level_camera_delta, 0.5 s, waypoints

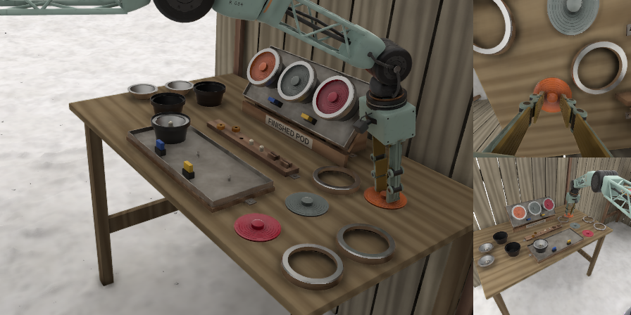R 410 646 1113, 20 98 6, -28 0 96, 43. Base. Camera 679, 2 46 89, 100 -5 0

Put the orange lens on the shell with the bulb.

R500500500500500500462 B500500500
